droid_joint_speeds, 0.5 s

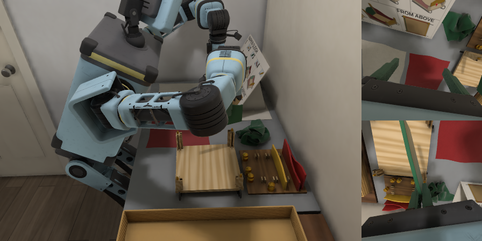R joints 139 36 -95 114 -75 90 59, 445 -134 966, 0 -1 -100, -30 95 -1, 6. L joints 145 35 -95 112 112 -92 76, 437 130 1010, -1 1 -100, -1 -100 -1, 110. Torso joints 353. Base. Camera 318 -961 1527, -4 81 -58, 100 0 -7

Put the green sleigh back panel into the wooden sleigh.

[0.06, -0.04, -0.06, 0.27, 0.03, -0.13, 0.84, 1.00, 0.00, 0.00, 0.00, 0.00, 0.00, 0.00, 0.00, 0.00, 0.000, 0.000, 0.000, 0.000]
